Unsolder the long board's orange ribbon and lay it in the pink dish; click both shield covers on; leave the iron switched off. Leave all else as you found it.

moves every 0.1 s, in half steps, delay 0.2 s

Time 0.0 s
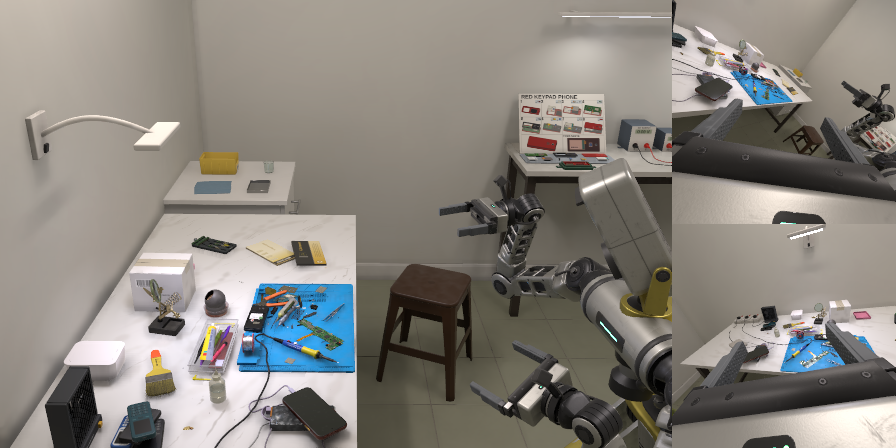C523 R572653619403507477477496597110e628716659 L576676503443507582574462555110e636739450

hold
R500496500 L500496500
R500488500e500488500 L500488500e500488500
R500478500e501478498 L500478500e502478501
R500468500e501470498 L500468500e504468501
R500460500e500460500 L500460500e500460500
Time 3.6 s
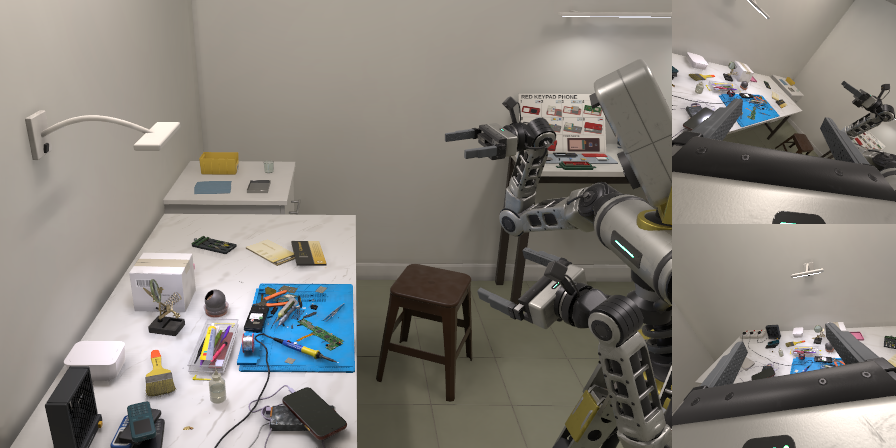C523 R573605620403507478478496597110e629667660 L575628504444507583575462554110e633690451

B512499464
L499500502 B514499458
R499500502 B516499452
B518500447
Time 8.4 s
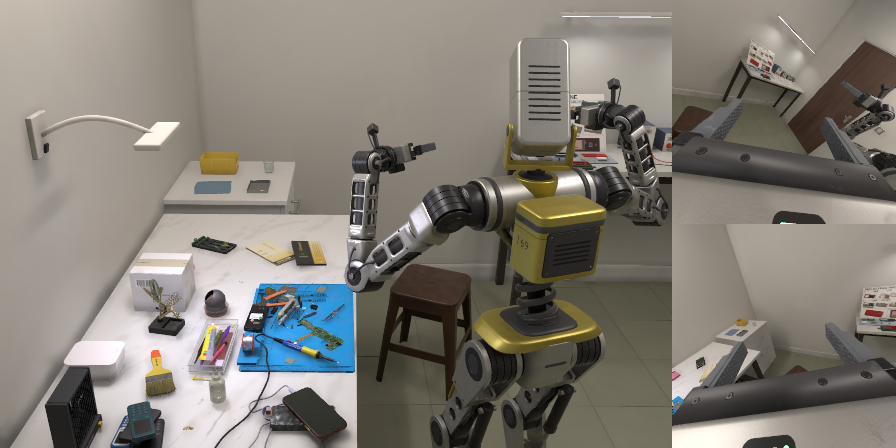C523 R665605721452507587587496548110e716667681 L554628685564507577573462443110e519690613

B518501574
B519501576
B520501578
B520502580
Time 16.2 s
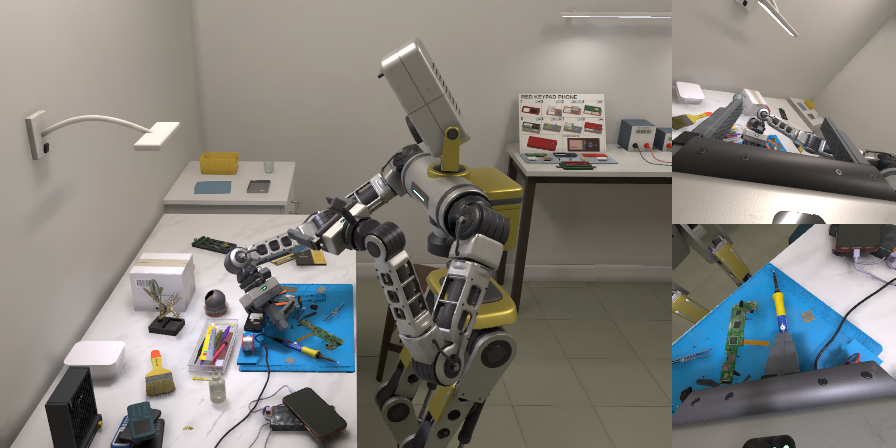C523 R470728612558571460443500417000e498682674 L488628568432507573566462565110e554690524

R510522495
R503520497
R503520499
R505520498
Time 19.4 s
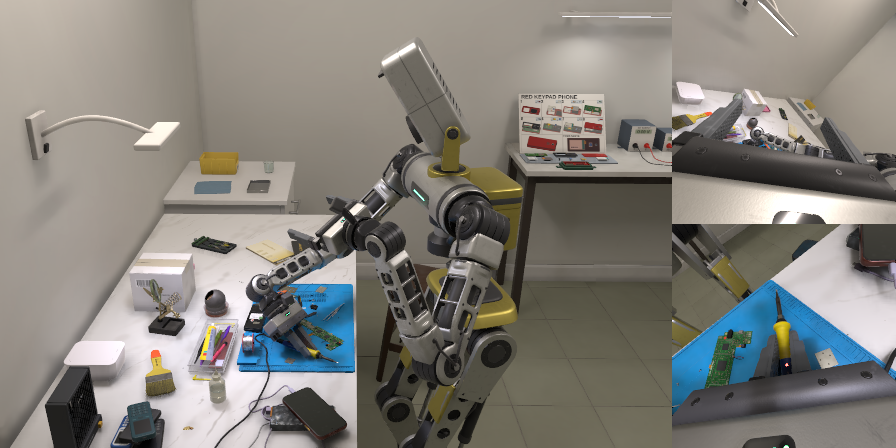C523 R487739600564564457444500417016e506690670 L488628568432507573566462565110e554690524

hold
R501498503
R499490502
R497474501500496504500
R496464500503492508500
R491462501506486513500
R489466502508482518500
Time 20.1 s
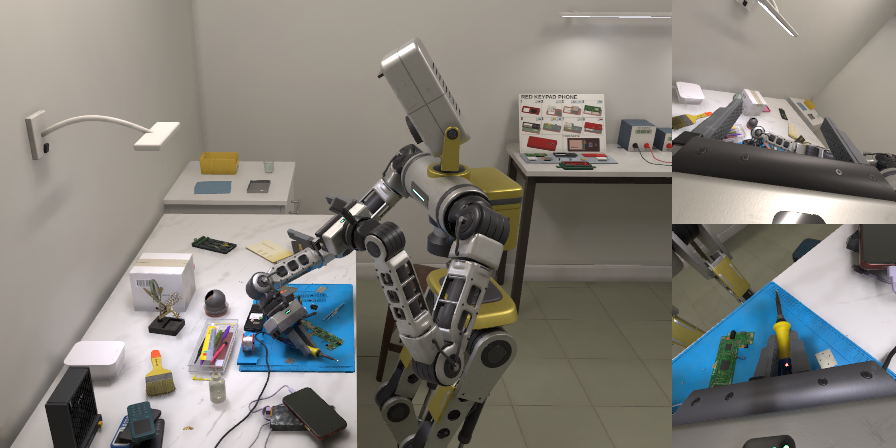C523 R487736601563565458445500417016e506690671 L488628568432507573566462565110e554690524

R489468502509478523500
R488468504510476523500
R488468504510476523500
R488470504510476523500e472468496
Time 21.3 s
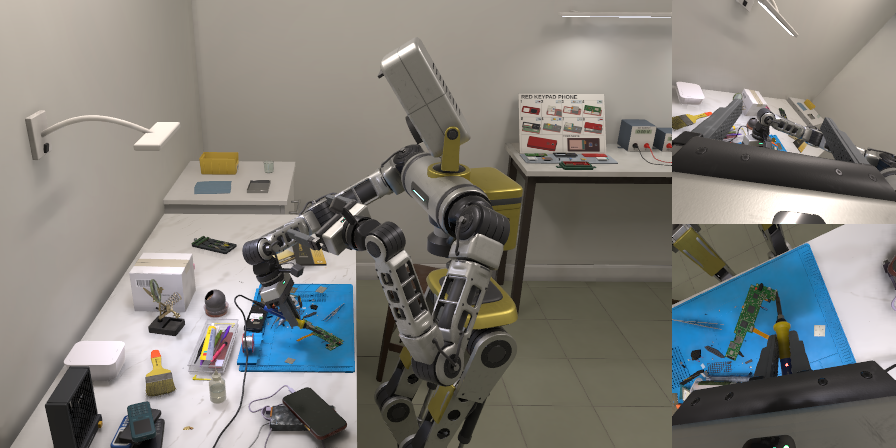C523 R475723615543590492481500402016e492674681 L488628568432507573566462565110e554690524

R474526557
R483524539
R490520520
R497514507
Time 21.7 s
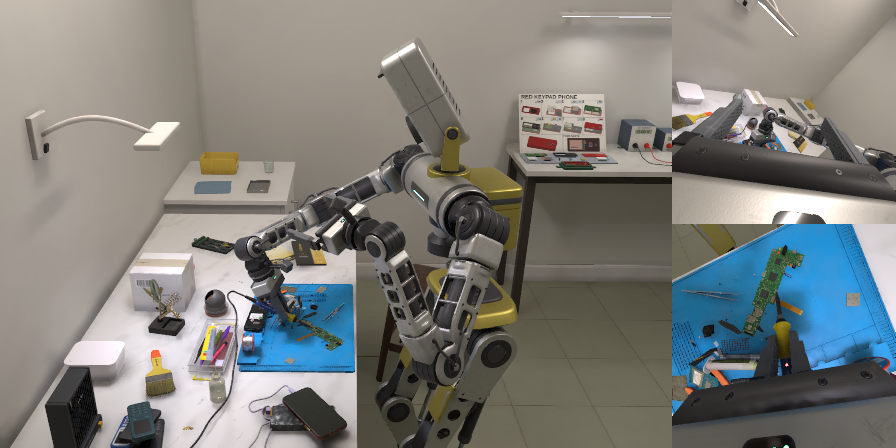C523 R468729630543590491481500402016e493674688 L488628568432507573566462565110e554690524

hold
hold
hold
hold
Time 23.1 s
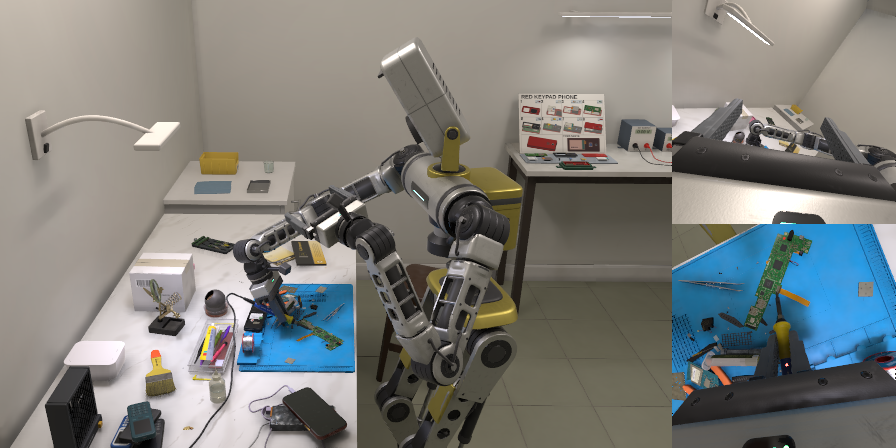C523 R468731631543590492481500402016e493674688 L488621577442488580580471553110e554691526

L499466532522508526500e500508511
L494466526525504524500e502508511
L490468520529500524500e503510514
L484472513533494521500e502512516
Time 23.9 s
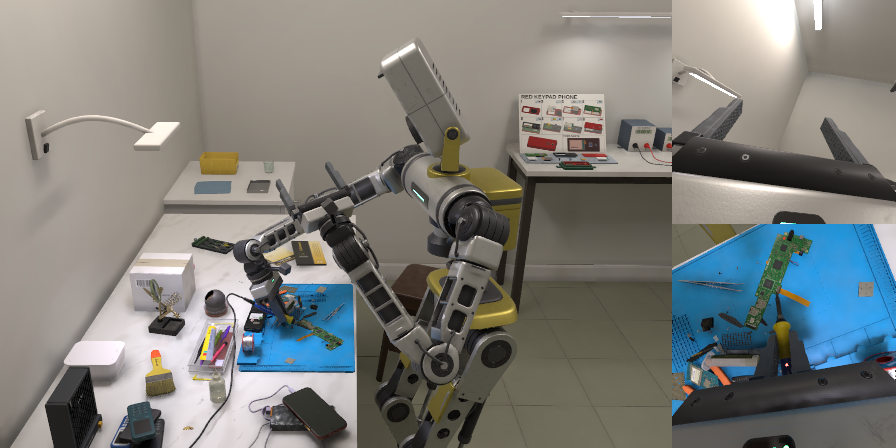C523 R468731631543590492481500402016e493674688 L482609586452440564587480546110e554695531

L441538492527466487500
L436560493519462477500e504510517
L435580497513460471500e506512519
L437602504506460462500e504510517
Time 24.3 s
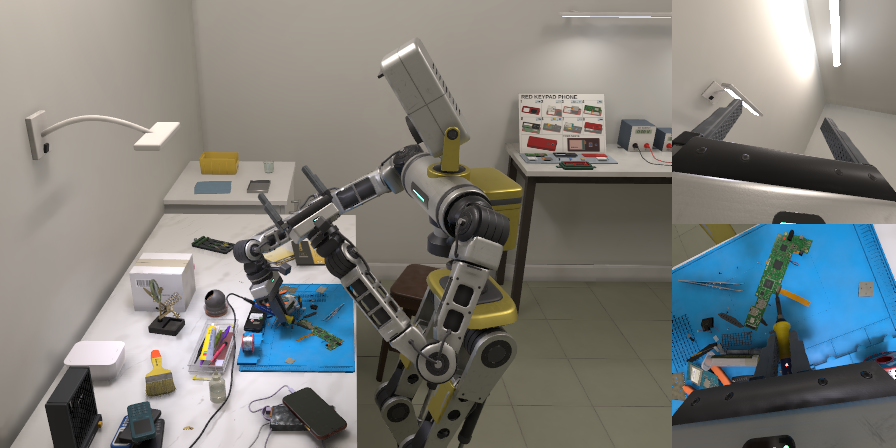C523 R468731631543590492481500402016e493674688 L469617584434434537571462560110e555697535

L444622511498462454500e505508515
L455640517488464448500e506508513
L470654523479468443500e505508515
L488658525473474441500
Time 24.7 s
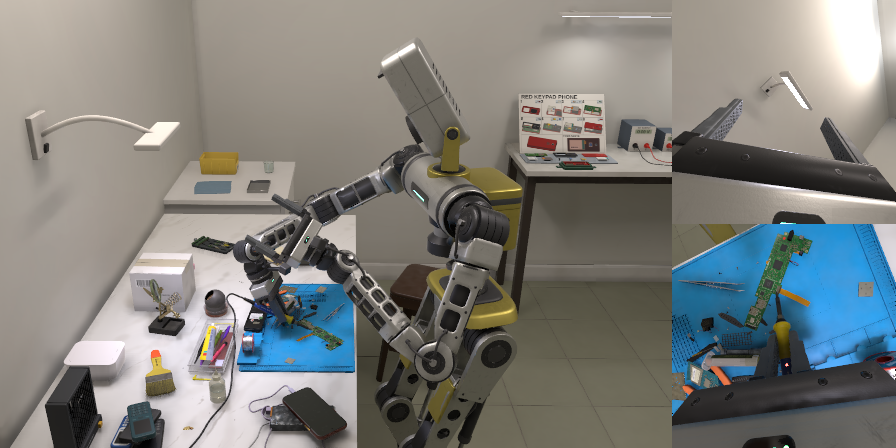C523 R468731631543590492481500402016e493674688 L457644587409461514535446577110e556700539

L505646526473478441500
L516624521478482445500
L525602518482488446500
L534586517485492449500
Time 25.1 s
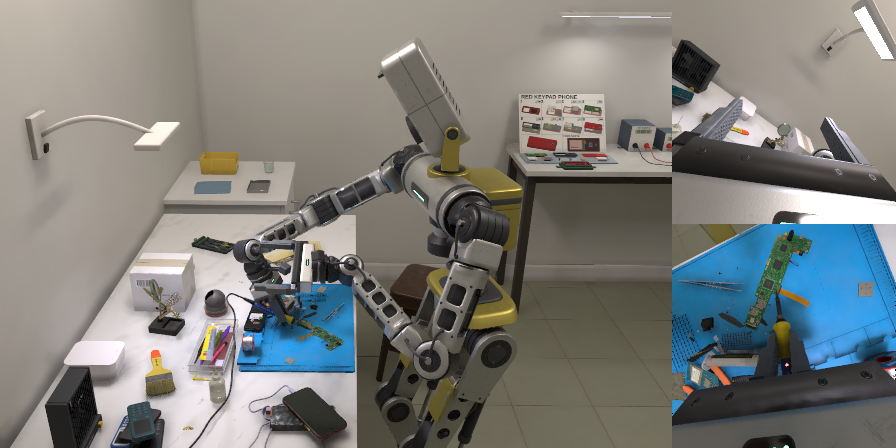C523 R468731631543590492481500402016e493674688 L457675592400505500498454589110e557702543

L540576519484496451500
L545572522484500453500
L550564521483502455500
L552556522484504458500
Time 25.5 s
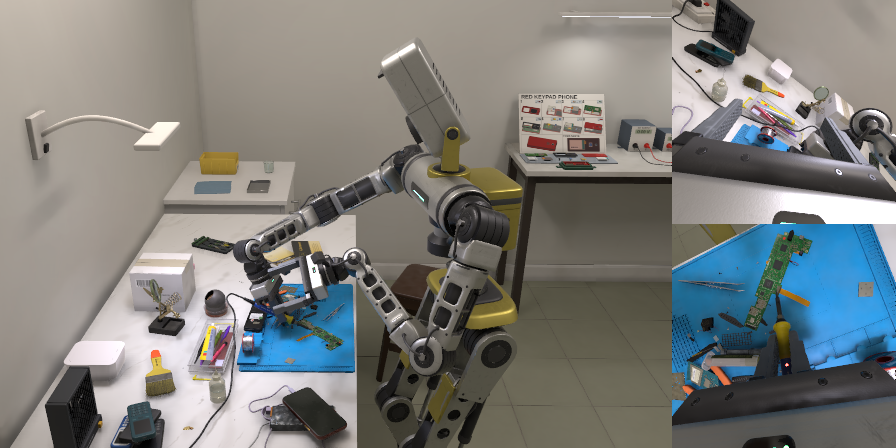C523 R468731631543590492481500402016e493674688 L466693597409541494480470593110e555703549

L552546520485508462500
L549538517485508466500
L544532515487508472500
L539524511488508476500
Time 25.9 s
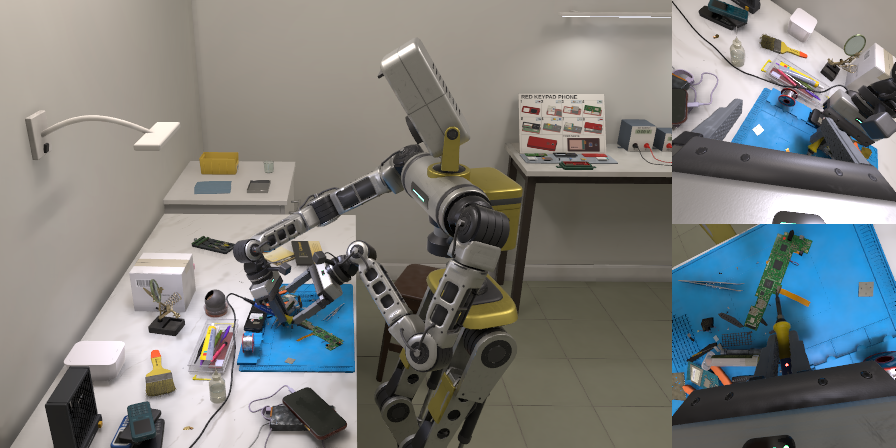C523 R468731631543590492481500402016e493674688 L476703601423563492478486597110e554703552

L533518508491508479500
L525514507493506485500
L516510504495504490500
L508504501
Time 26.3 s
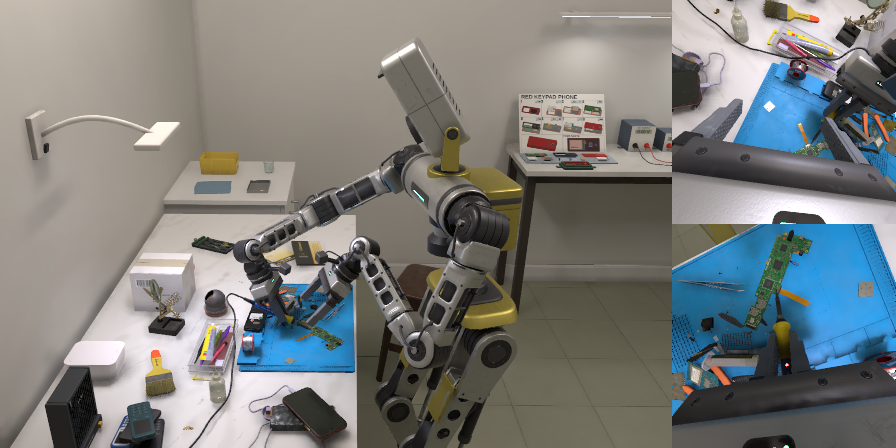C523 R468731631543590492481500402016e493674688 L485708603435575490483499599110e553703555

hold
hold
hold
Le487492489
Le476486480
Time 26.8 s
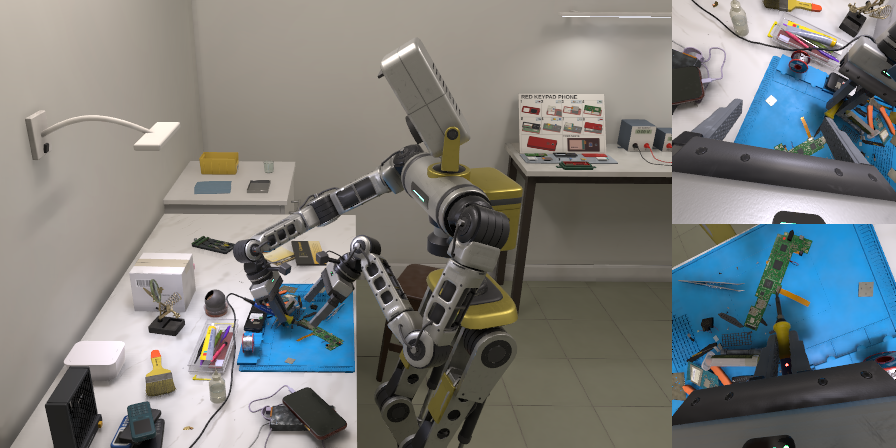C523 R468731631543590492481500402016e493674688 L486709603436577490484500599110e553703556

Le473482477
L499504502500498500460
R497500501 L498508506500496500460
L496514511500490500460
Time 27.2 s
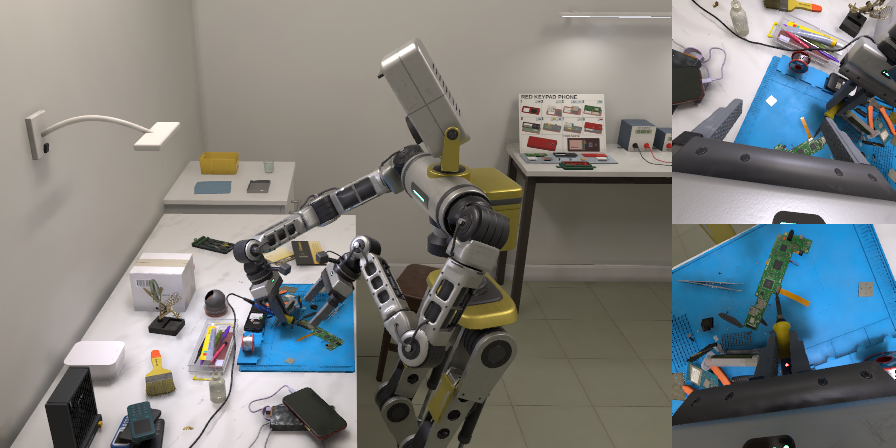C523 R468731631543590492481500402016e493674688 L485709603436576490484500599110e549701552

R497500501 L494520517498484499460
L492526521500480500460
L490530522500478500486
L490530522500478500500
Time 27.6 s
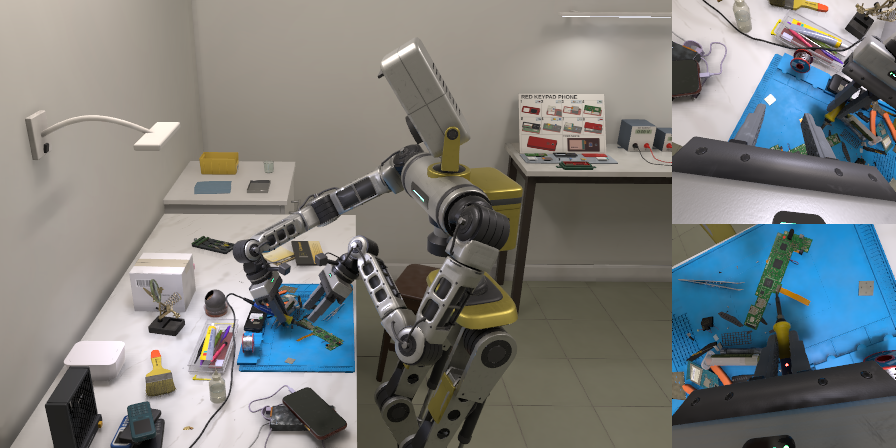C523 R467732631543590492481500402016e493674688 L484713606438576483475500597025e548701558

L491530524500478500500
L491530524500478500500
L491530522500478500500
L491530522500478500500e488492538
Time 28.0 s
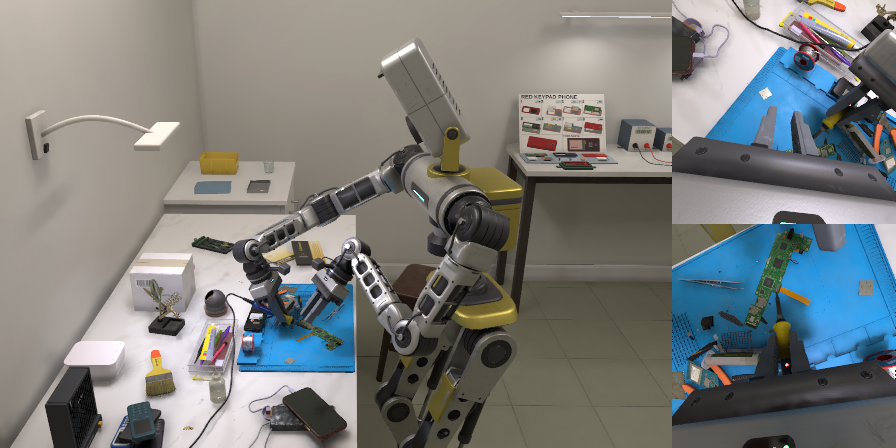C523 R467732631543590492481500402016e493674688 L482720611442576473458500591021e547702568

L491530522500478500500e476484534
L490530522500478500500e474482529
L490532520501480498500e477482527
L491532514501486498500e483486521
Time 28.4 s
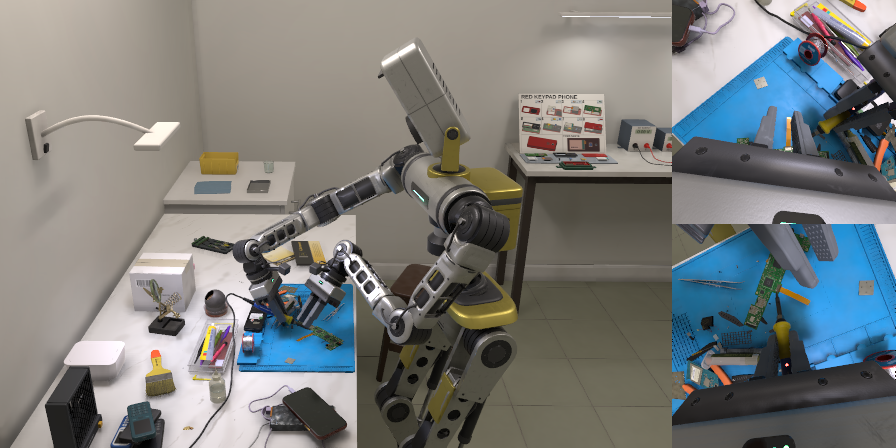C523 R467731631543590492481500402016e493674688 L480725616446576464445501583021e545700574

L490532505502492501500
L492528499502496501500
L494522498500498500500
L496512499
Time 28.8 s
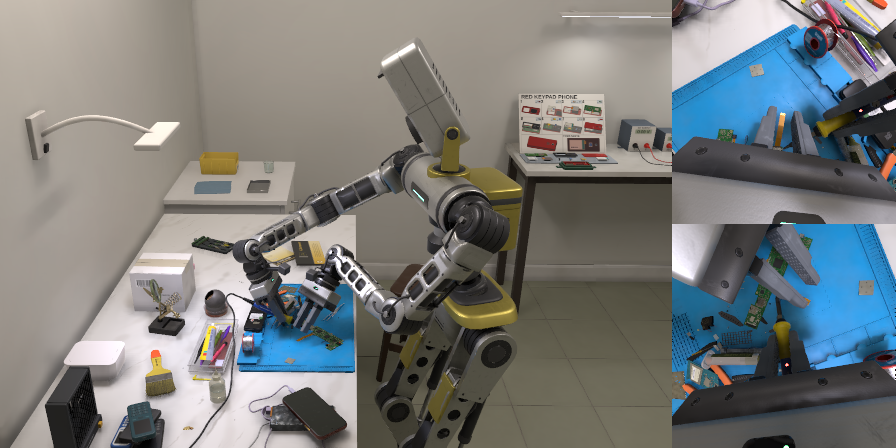C523 R467731631543590492481500402016e493674688 L478734618451577458435500576021e541697579

L498504499
hold
L501500498
hold
L500506500
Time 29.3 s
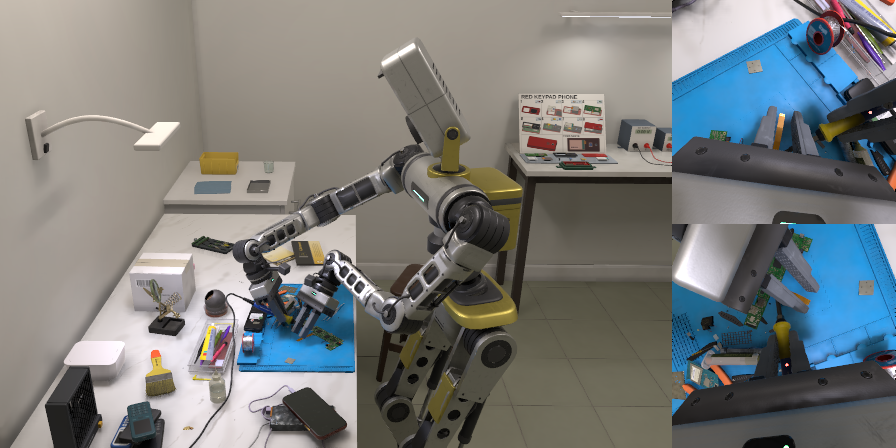C523 R467732631543590492481500402016e493674688 L477736618451577458435500576021e541697580

L500514500e495498496
L500518500e495498496
L500514500e499498497
L500508500
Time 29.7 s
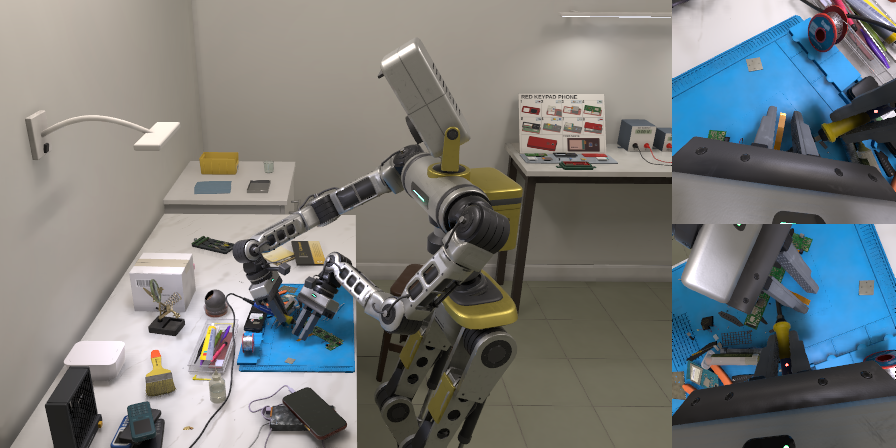C523 R467732631543590492481500402016e493674688 L477738618451576458435501576021e541697579

L500504500
hold
L500504500501500498497
hold
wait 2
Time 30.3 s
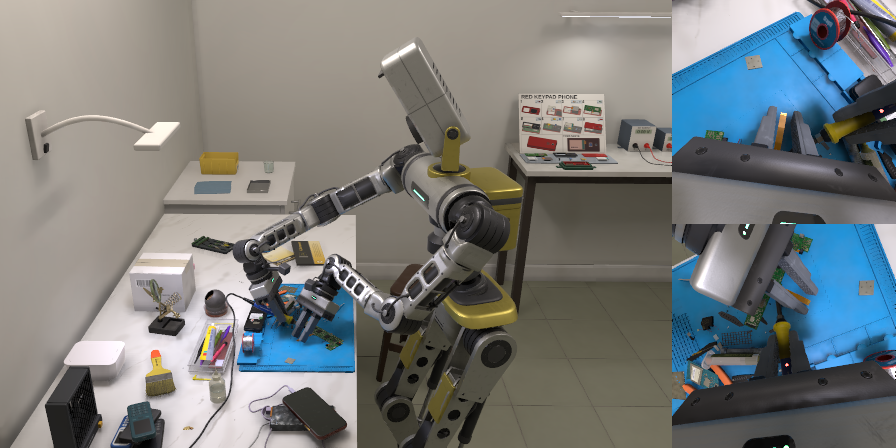C523 R467732631543590492481500402016e493674688 L477739618451577458435500576021e541696579

hold
L503504499500500500497
hold
L501504498501500498497
hold
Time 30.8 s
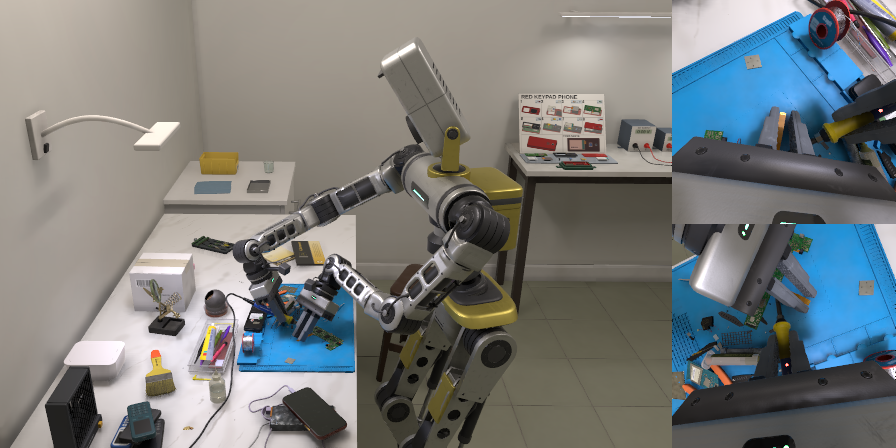C523 R467732631543590492481500402016e493674688 L477739618451576458435500576015e541697579

L501504498498500499497
hold
L501504498500500500497
hold
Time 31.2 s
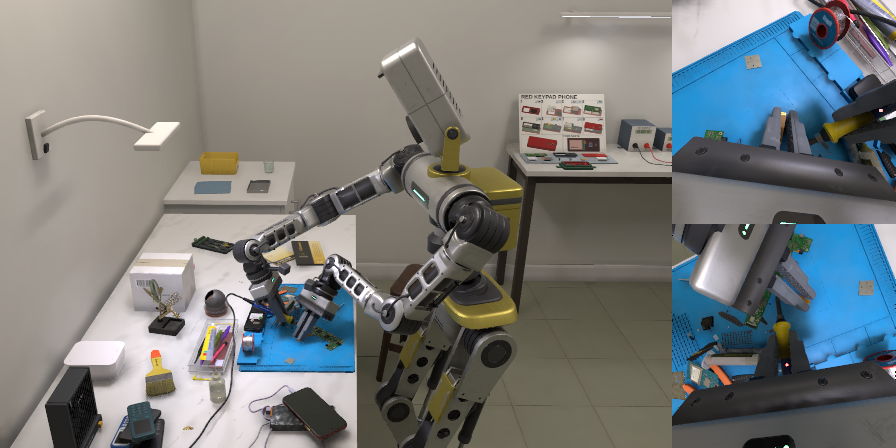C523 R467731631543590492481500402016e493674688 L477739618451576458435500576010e541696579

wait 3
L503502499
L503496499
L503494499
hold
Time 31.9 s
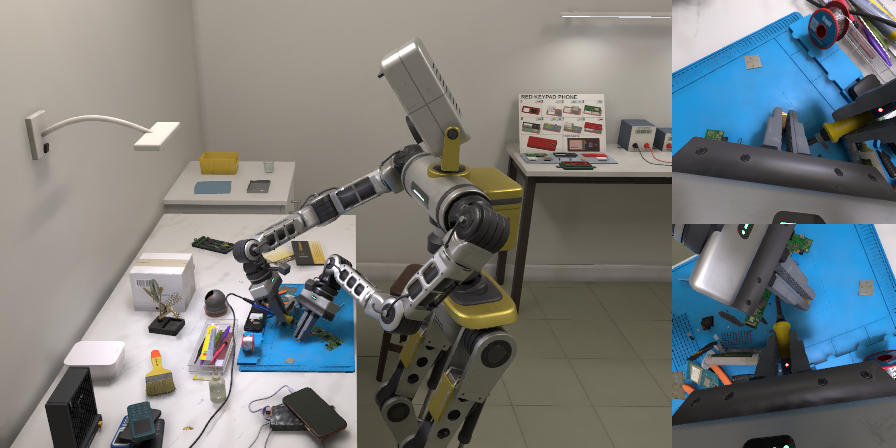C523 R467732631543590492481500402016e493674688 L477739618451576458435500576008e541697579

hold
hold
hold
hold
hold
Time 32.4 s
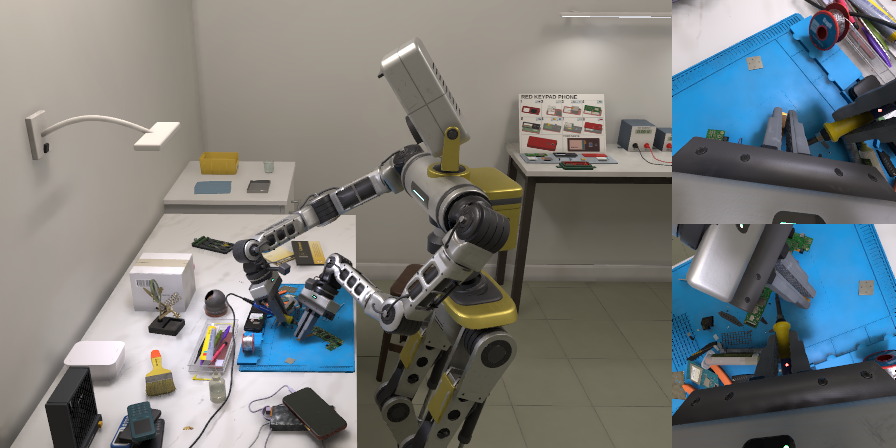C523 R467731631543590492481500402016e493674688 L477738618451577458435500576008e541697579

hold
hold
hold
hold
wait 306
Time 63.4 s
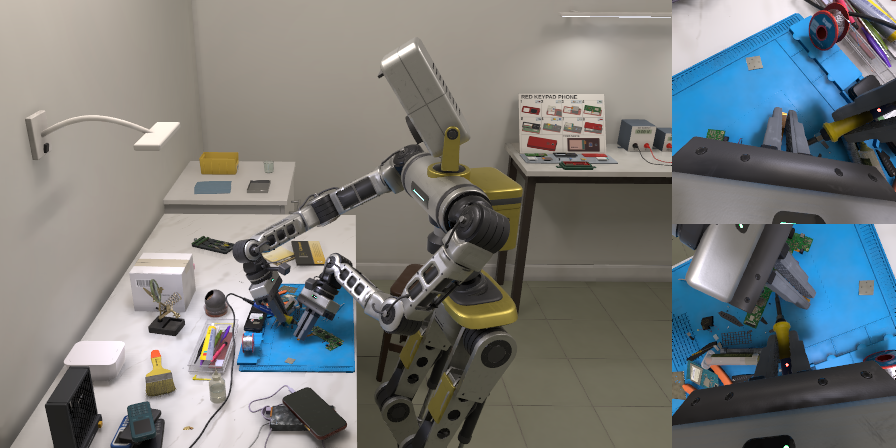C523 R467732631543590492481500402016e493674688 L477738618451577458435500576008e541697579

hold
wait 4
R504506495501502503500
R509510493501504503500
R512508492
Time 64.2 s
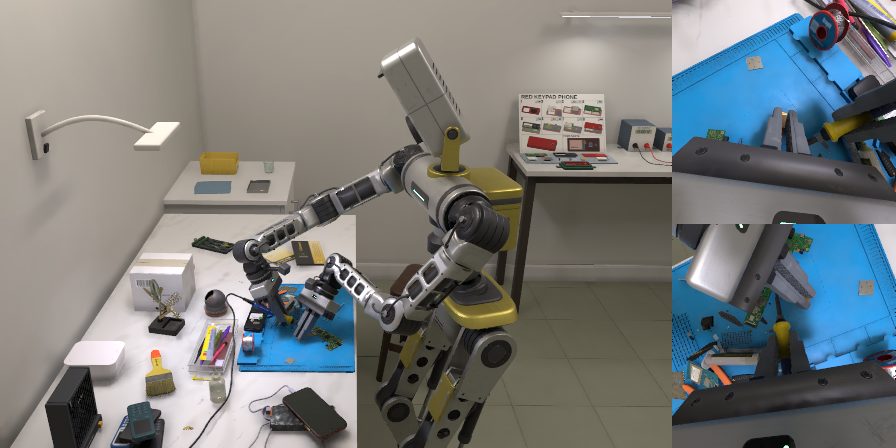C523 R467732631543590492481500402016e493674688 L477738618451577458435500576008e541697579

R509502493
R505502493
R501502498
R493502508
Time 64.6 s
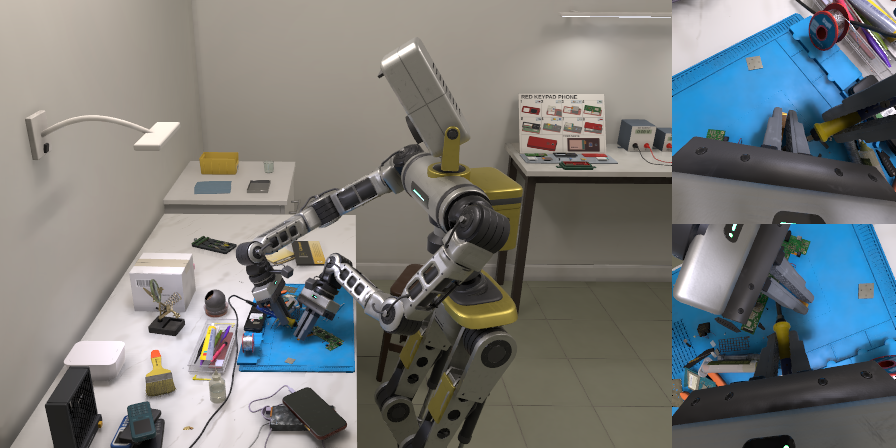C523 R470733630542590491479500402016e494675688 L477738618451577458435500576008e541697579

R485502516
R486500514
R494500504
R507500492
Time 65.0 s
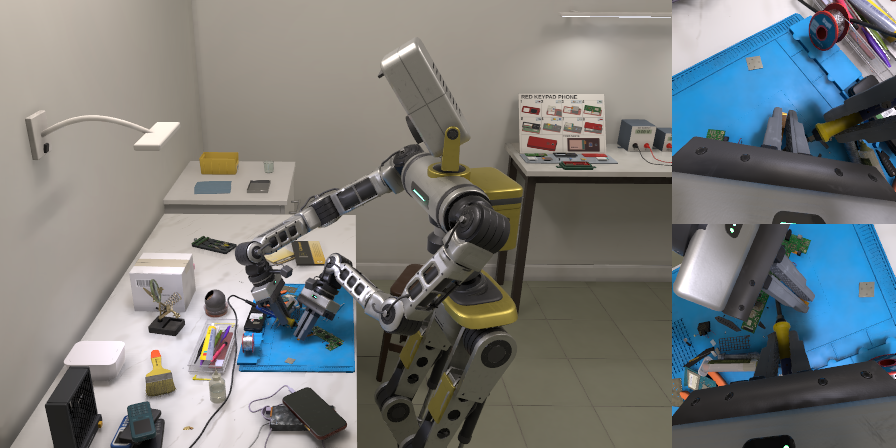C523 R468733631543590491479500402016e494674688 L477738618451577458435500576008e541697579

R515502484
hold
hold
R493502508
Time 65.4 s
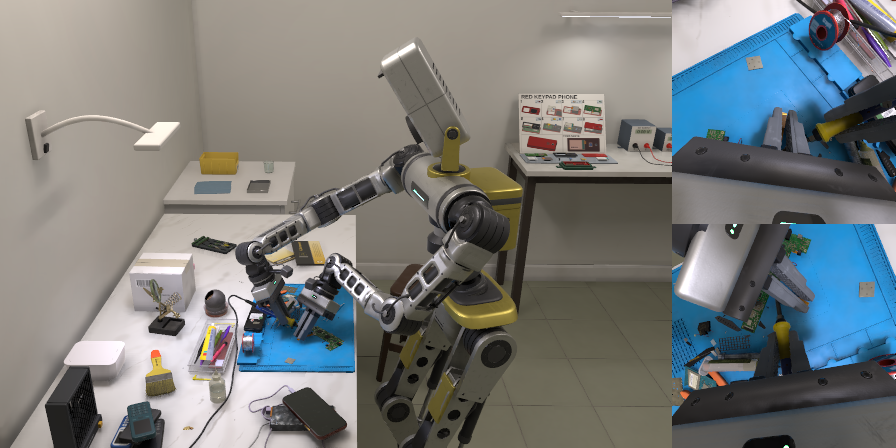C523 R469733630542590491479500402016e494675688 L477738618451577458435500576008e541697579

R486502514
R487500512
R497500503
R507502492
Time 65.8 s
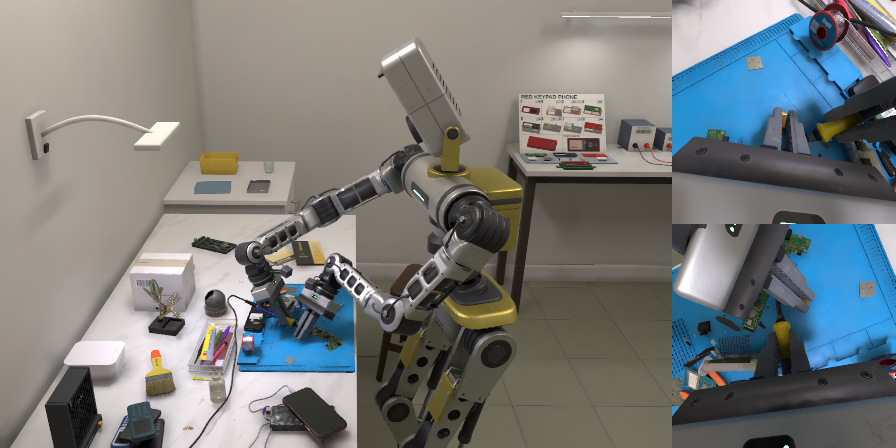C523 R468733631543590491479500402016e494674688 L477738618451577458435500576008e541697579

R514502486
R511504489
hold
R493504506
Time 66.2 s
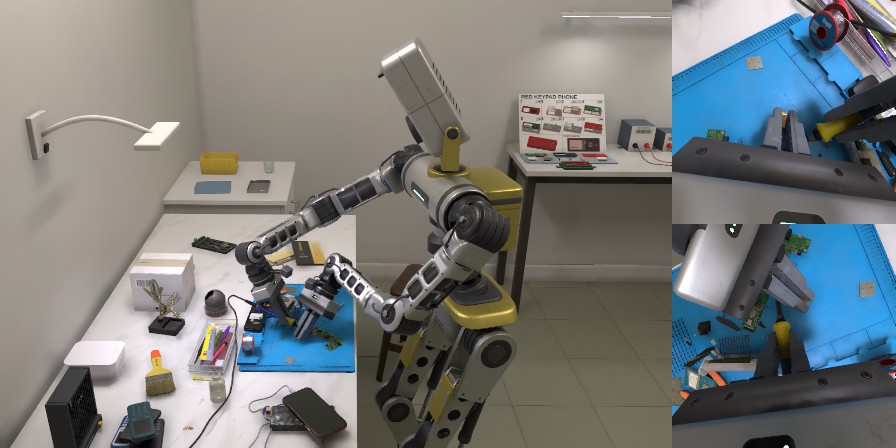C523 R469733630542590491479500402016e494675688 L477738618451577458435500576008e541697579

R486502514
R486500514
hold
R505502493
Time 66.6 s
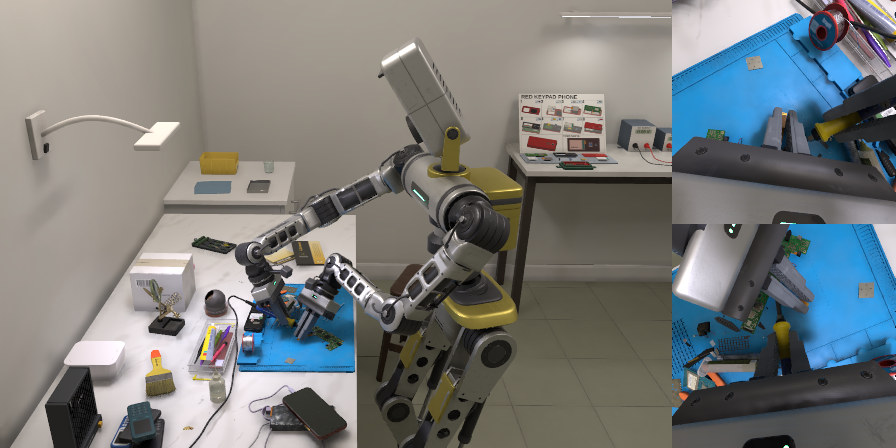C523 R468733631543590491479500402016e494674688 L477738618451577458435500576008e541697579

R514504486
R511504487
R503504497
R493504508
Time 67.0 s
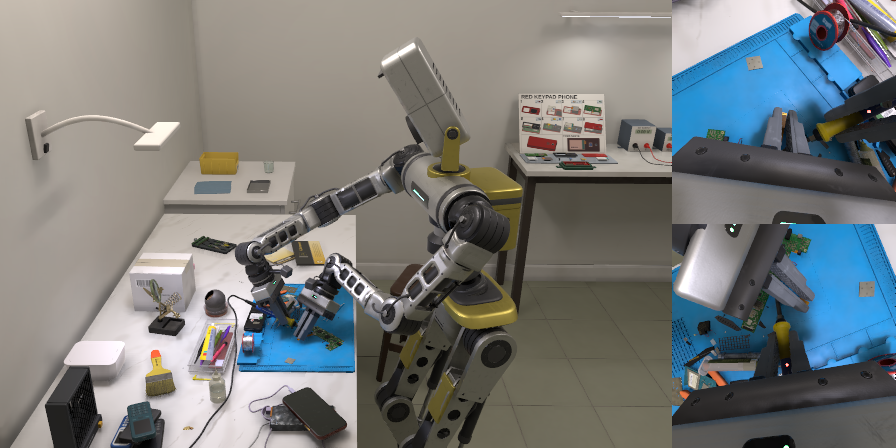C523 R469733630543590491479500402016e494675688 L477738618451577458435500576008e541697579

R485502516
R485502516
R491504507 L500500500
L498496499
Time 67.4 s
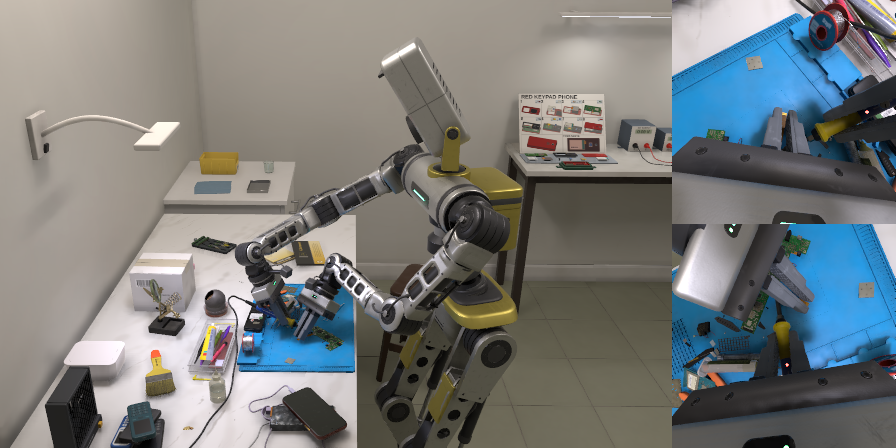C523 R468733631543590491479500402016e494674688 L477738618451577458435500576008e541697579

R495502502 L498490499
R492494505 L498488499
R487486506 L497488497
R486486503 L497486497
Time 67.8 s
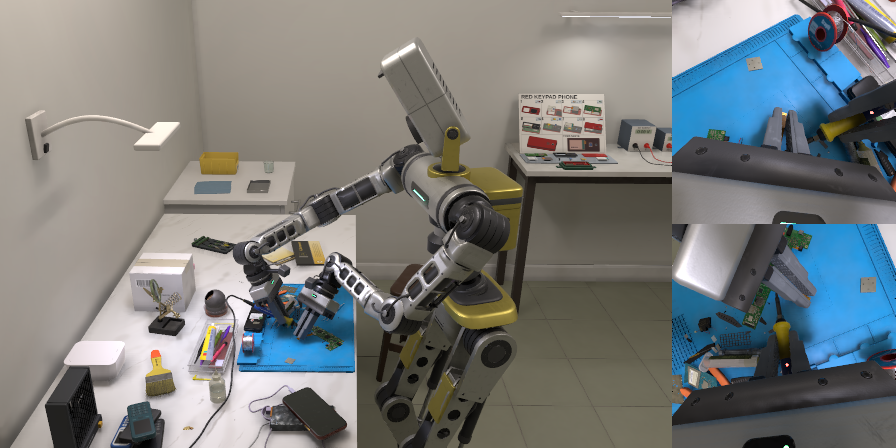C523 R467733632543590491479500402016e493674688 L477737618451577458435500576008e540696579

R489488502 L497484497
R489490500 L497484497
R489492500 L497486497
hold
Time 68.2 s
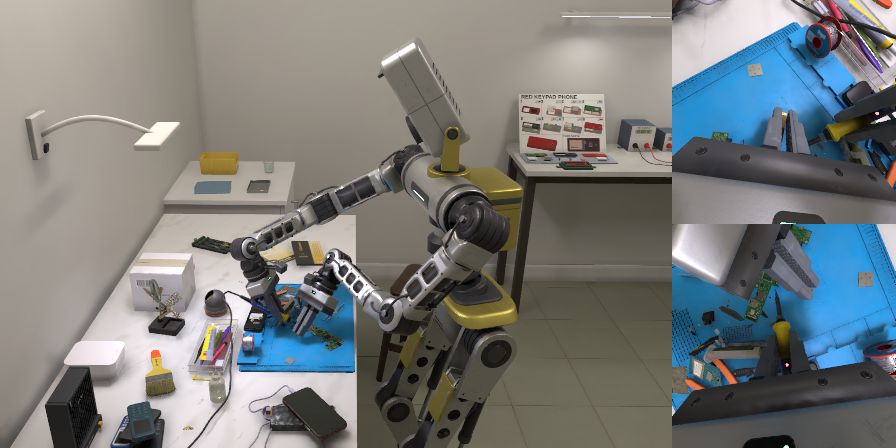C523 R465731633542590491479500402016e493672688 L477734618451577458435500576008e540696578

L498498499
hold
hold
L508486507
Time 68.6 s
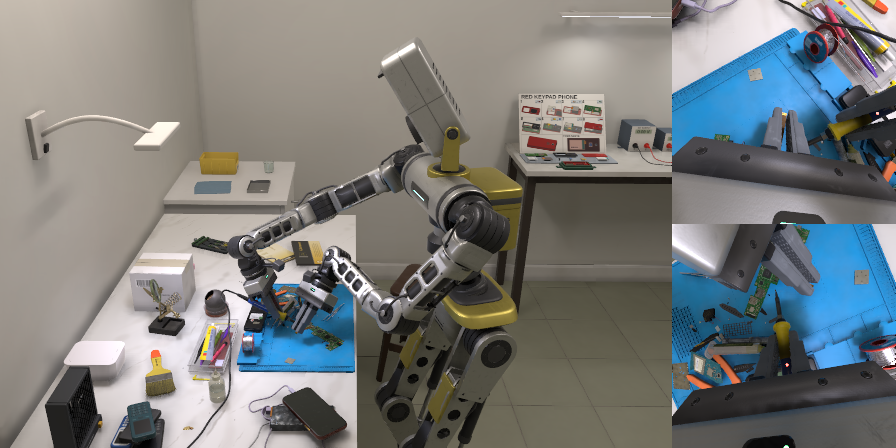C523 R463730633542590491479500402016e492672687 L476732617451577458435500576008e539696578

L515470510
L521454502
L522444487497500501500
L518446458497500503500e505508465
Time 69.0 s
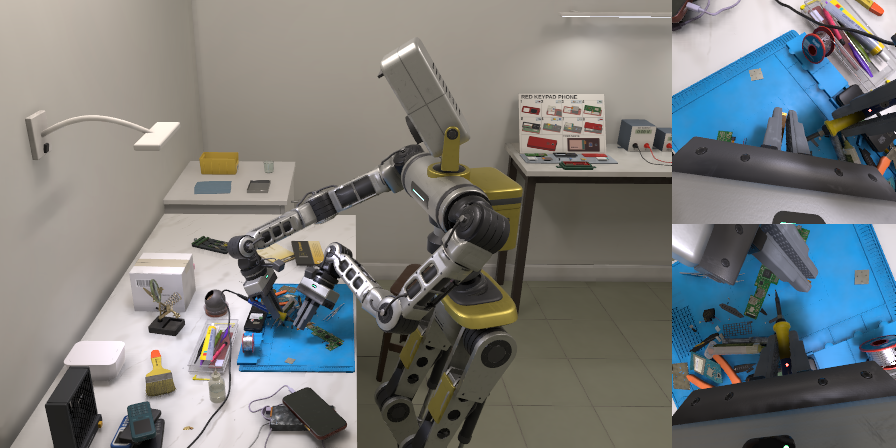C523 R463730633542590491479500402016e492672687 L478729618451577458435500576008e539696578

L513452428497502503500e535528460
L509456409497502503500e554536460
R501496496 L507460402496502505500e549530456
R508492484 L502462400493502506500e537518448
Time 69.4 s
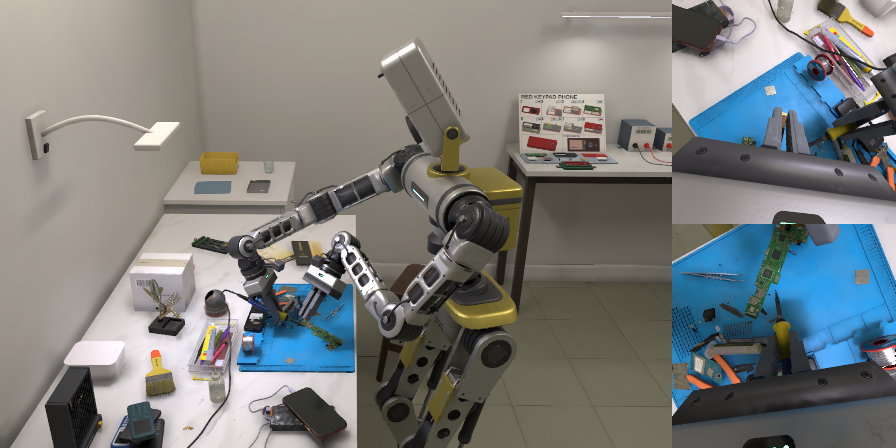C523 R463730633542590491479500402016e492672687 L482716607449575458436500577008e545700570

R517488468 L497462400493502506500e537514454
R529482447 L488466401495502507500e542516469
R540474430 L480472400495500507500e540514479
R543470422 L469478401493500506500e521504467
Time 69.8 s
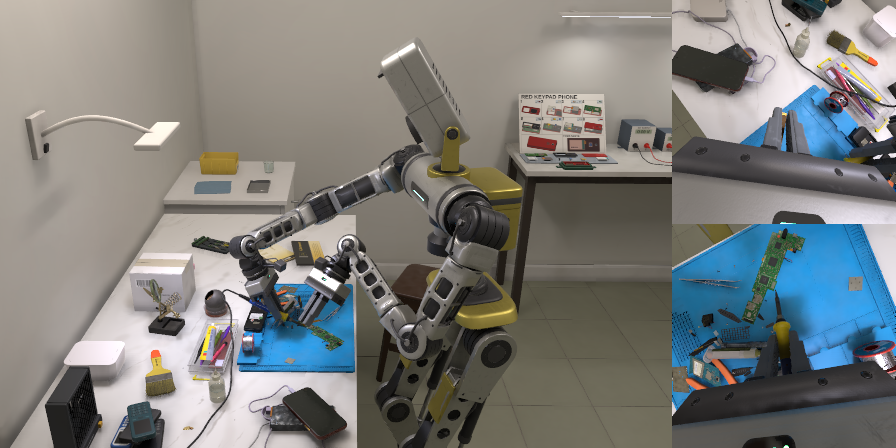C523 R465728629542590491479500402016e492672686 L482708588446572457438500578008e551703562

R543472420 L464482403494502504500e504494450
R541478426497502497500 L462482402496502505500
R537484437496506494500 L465482401495502507500
R529502458494512487500 L473484402496502505500
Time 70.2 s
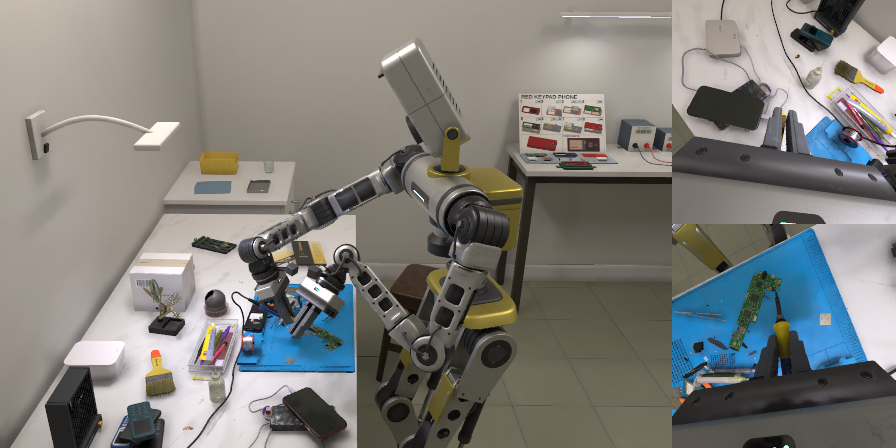C523 R474722613542591491479500402016e491673678 L477703566443568455438500579008e557704554

R523518474492518482500 L480482400496502505500
R515530489490522477500 L487480399498502506500e521484444
R513534494488522474500 L494478397498502506500e524478436
R513536499488524474500 L507476402497502503500e533474431
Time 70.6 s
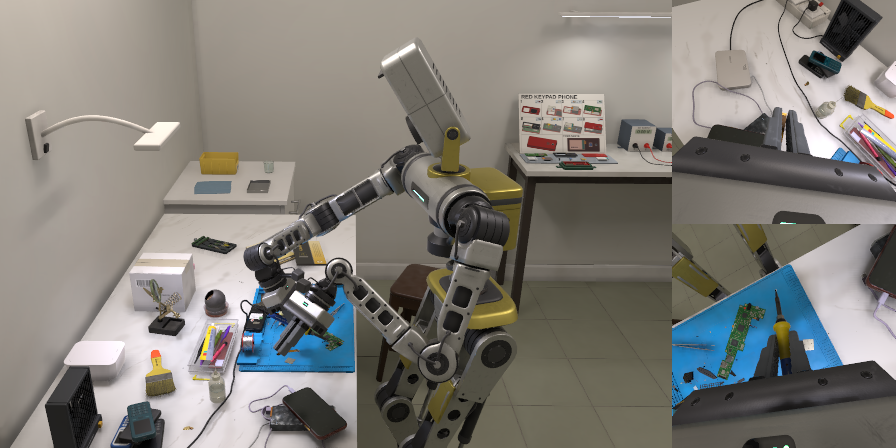C523 R481723602550585482469498405016e494677673 L470699541439564454440500580008e560700537

R513536499490524477500 L521472405497502503500e541474438
R511536498491522477500 L537468414496502505500
R510534495491520479500 L551464423496502505500
R510528495492514486500 L560462433497500503500
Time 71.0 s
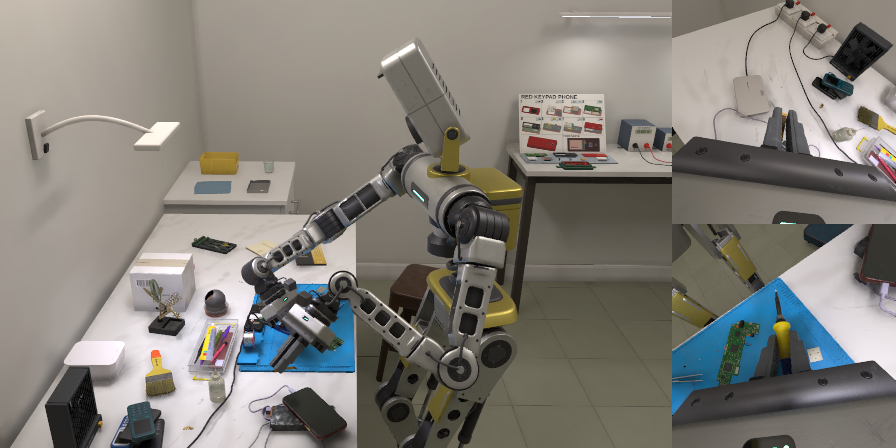C523 R484731602560572466452499412016e499683675 L473693519436561454441500581008e569694523

R510522497497508492500 L564462443497500503500e570474467
R508518497 L552470458497502503500e561482480
R507512494 L536480473
R503508497 L518490487
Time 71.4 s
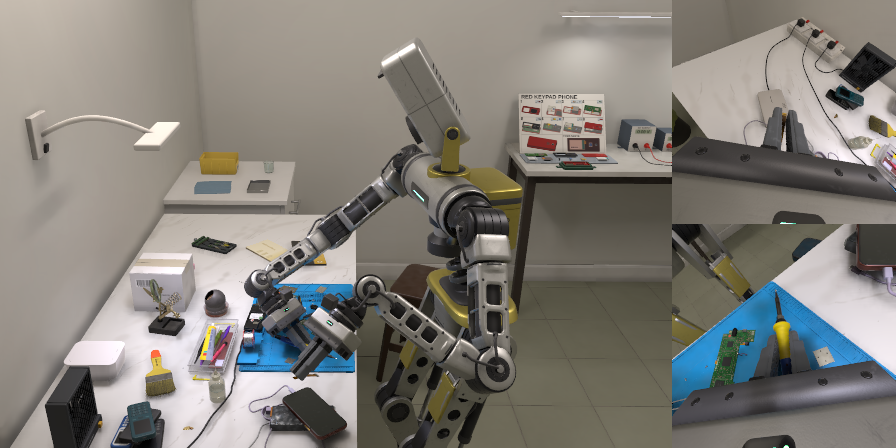C523 R486737601563564457443500417016e501686675 L486685505434558453442500582008e584689515

R501506498500500500510 L508498497
R500504500500500500509
hold
hold
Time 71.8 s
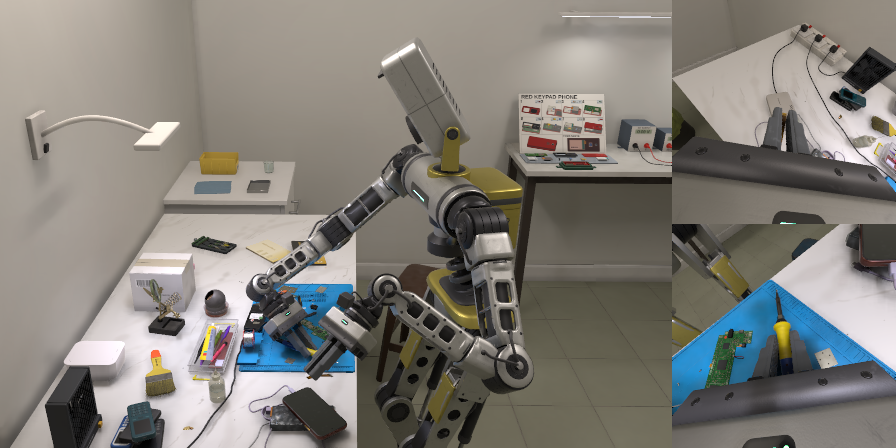C523 R487739600563564457444500417026e502686674 L490683503433558453442500582008e587688514

R500500500
hold
R500496500
R500486500
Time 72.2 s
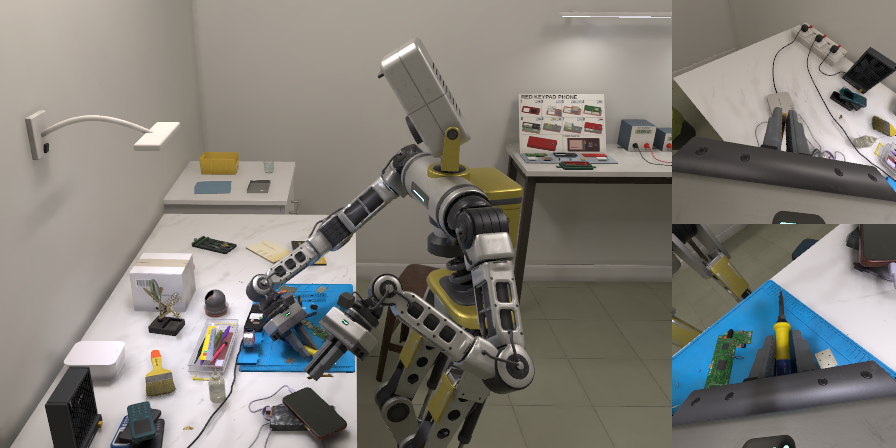C523 R487739600563564457444500417025e502686674 L490683503434558453442501582008e587688514

R497474503e500500506
R482464513502500501500
R468462522503500503505
R448466536503500508500
